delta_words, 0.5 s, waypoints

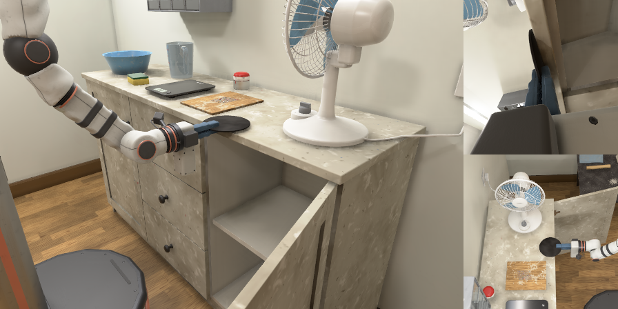R -48 288 812, 75 0 66, 0 100 0, 4. Camera 1096, 0 41 91, 100 0 0

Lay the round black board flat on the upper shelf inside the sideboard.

R left 1 up 29 tipaway 0 close 4
